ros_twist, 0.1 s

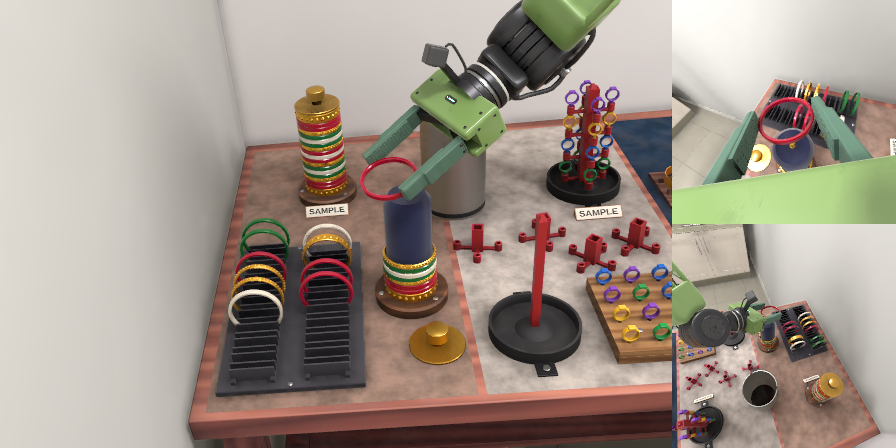R 932 -16 1057, 36 81 -46, 93 -35 11, 68. Base. Camera 464 584 1515, 56 -60 -57, -77 -63 -10

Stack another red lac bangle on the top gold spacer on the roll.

twist: {linear: {x: -0.016, y: -0.072, z: -0.034}, angular: {x: 0.58, y: 0.10, z: -0.33}}
gripper: {position: 0.065}
cmd_vel: {linear: {x: 0.000, y: 0.000}, angular: {z: 0.00}}
